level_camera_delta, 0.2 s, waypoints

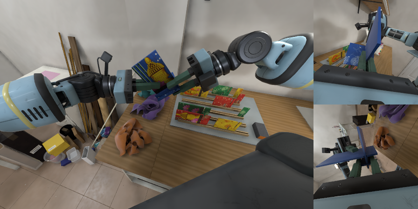R 52 233 287, -83 55 -7, 54 84 7, 25. L -3 227 300, 99 4 14, 14 0 -99, 3. Base. Camera 506, 0 73 68, 100 0 0

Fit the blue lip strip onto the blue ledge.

R501499501500500500475 L498500500500500500497 B500500500
